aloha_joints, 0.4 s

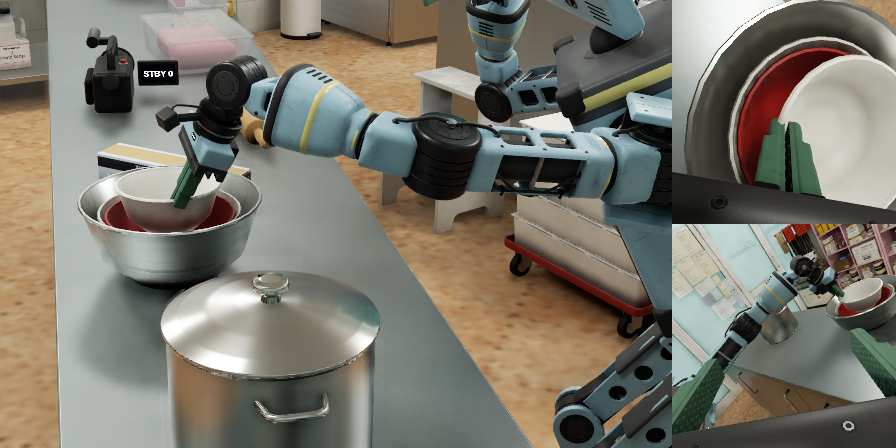R joints 83 40 4 132 -77 72 27, 386 -168 372, 35 94 -7, 88 -35 -32, 110. L joints 126 31 -79 45 -102 79 45, 754 353 152, 44 -1 -90, 46 -86 23, 2. Torso joints 389. Camera 280 1851 797, 14 -90 -40, -99 -16 1
[2.192, 0.535, -1.386, 0.777, -1.774, 1.376, 0.779, 0.02, 1.441, 0.703, 0.062, 2.299, -1.349, 1.261, 0.472, 1.00, 0.389]

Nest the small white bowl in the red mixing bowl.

[2.117, 0.566, -1.396, 0.842, -1.789, 1.316, 0.817, 0.00, 1.441, 0.704, 0.063, 2.299, -1.348, 1.261, 0.472, 1.00, 0.389]
